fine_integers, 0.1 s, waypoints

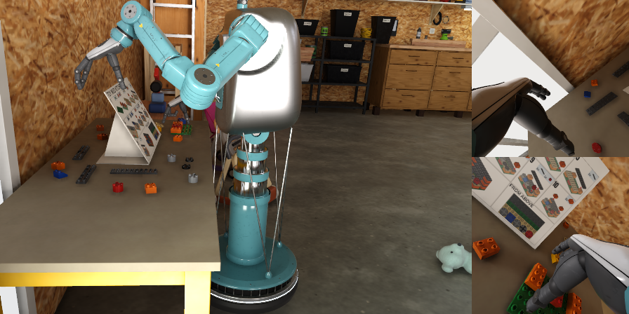R 324 -346 780, 0 0 -100, 100 -3 0, 72, tips 15 -12 123, 15 105 124, 6 44 74. L 501 328 1041, 0 0 -100, -100 -8 0, 96, tips 15 12 123, 21 -106 124, 4 -106 125. Base. Camera 222 1543 1223, -10 -95 -31, -100 9 5
32443,-34591,78043,22510,21897,54,7164,1491,-1199,12303,1516,10542,12370,587,4390,7410,50082,32831,104087,-23065,21270,7,9600,1515,1198,12309,2121,-10567,12424,411,-10620,12529,0,0,0

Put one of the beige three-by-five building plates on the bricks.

33252,-34886,78348,22511,21896,60,6006,1493,-141,12488,1515,9386,12554,585,4319,7454,50084,32830,104081,-22978,21398,1,9600,1515,1198,12310,2121,-10567,12424,411,-10620,12530,-3,3,0
